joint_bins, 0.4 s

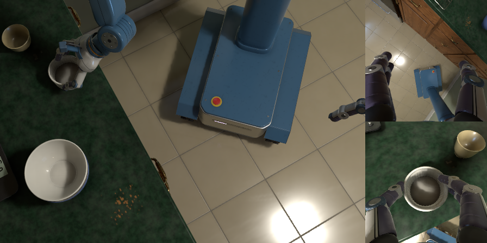R joints 145 38 120 64 60 44, 499 -495 50, 26 -66 -71, -89 -44 9, 72, tips 0 -50 146, 12 30 146, -12 48 146. L joints 172 7 94 9 -58 76, 570 212 341, 34 -24 -91, -18 -97 19, 126, tips 0 75 145, 12 -74 147, -12 -74 147. Torso joints 739. Camera 850 -66 1068, -28 -8 -96, -27 96 0

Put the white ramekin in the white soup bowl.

130 127 128 130 128 126 113 128 128 128 128 127 128 128 127 128 128 128 128 128 128 128 255 128 128 128 128 128 128 128 128 128 128
